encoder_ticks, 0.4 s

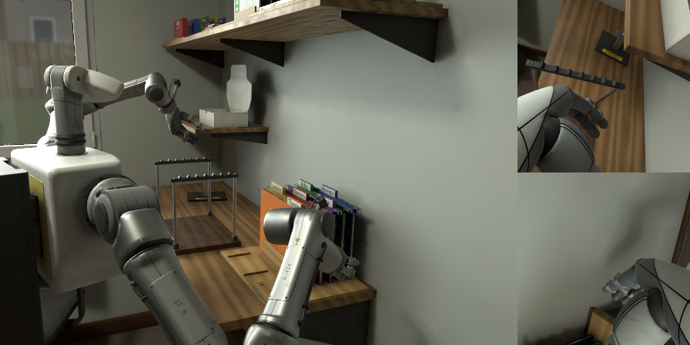R joints -2 54 27 129 -128 77 -38, 538 -402 215, 85 49 -17, 23 -66 -71, 104, tips 9 -10 133, 25 112 135, 7 113 135, -11 113 131. L joints 90 90 -63 102 -92 76 -33, 637 338 405, 67 -54 -51, -13 -76 64, 65, tips 12 -13 134, 26 -97 135, 7 -92 135, -11 -44 71. Torso joints 741. Base. Camera -285 -1010 619, 66 72 -22, 74 -67 2
2021,2660,2355,3519,595,2919,1621,104,9,-10,133,25,112,135,7,113,135,-11,113,131,3070,3076,1329,3210,1001,2915,1674,65,12,-13,134,26,-97,135,7,-92,135,-11,-44,71,741,0,0,2048

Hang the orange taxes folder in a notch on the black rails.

2022,2660,2353,3518,594,2919,1622,104,9,-10,133,25,112,135,7,113,135,-11,113,131,2984,3121,1366,3245,1206,2621,1781,35,15,-28,134,26,-79,135,7,-73,135,-11,-44,71,741,0,0,2048
